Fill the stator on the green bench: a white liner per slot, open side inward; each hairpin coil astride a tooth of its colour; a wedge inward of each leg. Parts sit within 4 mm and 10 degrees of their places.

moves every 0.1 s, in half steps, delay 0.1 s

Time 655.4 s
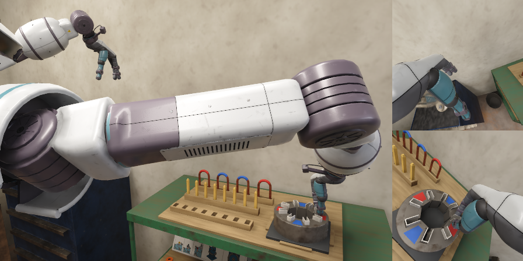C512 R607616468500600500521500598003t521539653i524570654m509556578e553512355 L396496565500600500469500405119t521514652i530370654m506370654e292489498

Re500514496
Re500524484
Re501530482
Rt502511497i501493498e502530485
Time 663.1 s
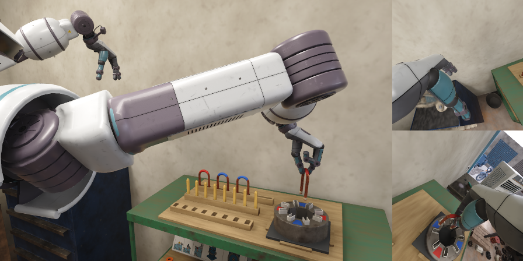C512 R600584471499600502592501462000t521546653i525569654m509554581e550499372 L396496565500600500469500405119t521514652i530370654m506370654e292489498

R527514446497538498500
R518516466496524500500
R510518480496514500500
R504514493498506499500
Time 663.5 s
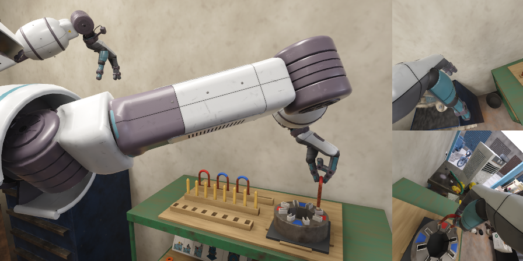C512 R605587461500600500580500440000t521546653i525569654m509554581e550501372 L397496565500600500469500405119t521514652i530370654m506370654e292489498

R501508498
R500504500
Rt502505499m500501499
hold
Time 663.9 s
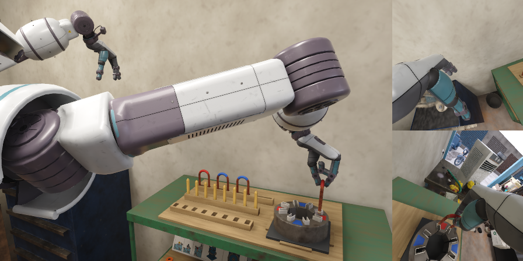C512 R605589460500600500579500439000t521546653i525569654m509554581e550501372 L396496565500600500469500405119t521514652i530370654m506370654e292489498

hold
hold
hold
hold
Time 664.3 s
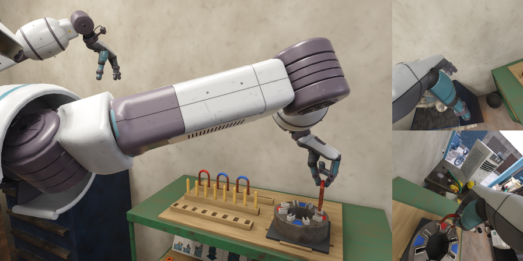C512 R605589460500600500579500439000t522546653i525569654m509555581e550501372 L396496565500600500469500405119t521514652i530370654m506370654e292489498

R500502500
R499506497500496500500
R499508497500494500500
R499510497500494500500
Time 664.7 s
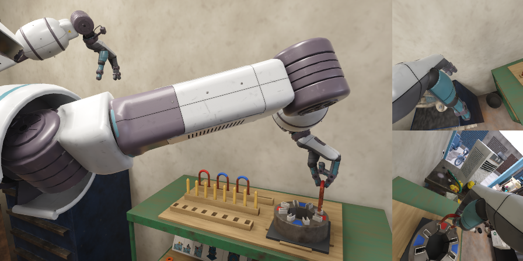C512 R605590460500600500580500440000t522546653i525569654m509555581e550502371 L396496565500600500469500405119t521514652i530370654m506370654e292489498

R499512497
R500512500500500500500
R500510500
R500508500
